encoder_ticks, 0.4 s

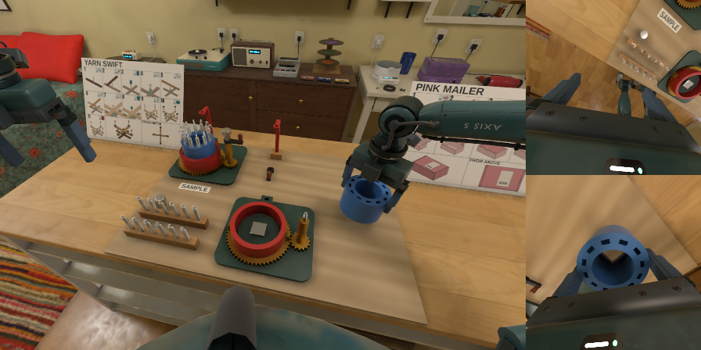R joints 107 57 -119 103 -84 74 97, 451 -297 103, -1 -1 -100, -81 -59 1, 104. L joints -32 131 35 99 123 -81 29, 446 323 274, 0 0 -100, 0 -100 0, 110. Torso joints 395. Base. Head -6 43. Camera 112 -9 508, 73 -7 -68, -10 -100 0
3268,2693,689,3224,1092,2891,3152,104,1679,3542,2441,3170,3448,1132,2381,110,395,0,0,2048,1984,2536

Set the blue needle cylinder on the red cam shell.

3347,2627,768,3258,1179,2995,3227,94,1679,3541,2441,3170,3448,1132,2381,110,395,0,0,2048,1985,2537
